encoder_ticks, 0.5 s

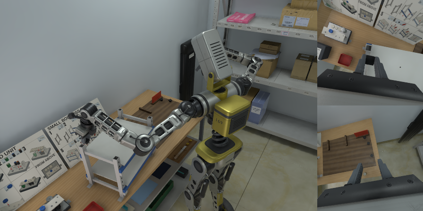R joints 102 70 -82 110 -90 76 21, 491 -282 1182, 51 21 -83, 36 -93 -1, 44. L joints 120 106 -86 78 -105 100 -3, 260 699 1152, 30 16 -94, 48 -88 1, 25. Torso joints 485. Base. Camera -703 878 1943, 70 -46 -55, -56 -82 -3
3213,2840,1117,3296,1024,2907,2282,44,3409,3253,1073,2937,857,3187,2013,25,485,0,0,2048

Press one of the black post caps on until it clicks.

3214,2840,1117,3296,1024,2908,2282,44,3396,3242,1051,2904,860,3149,2011,1,485,0,0,2048
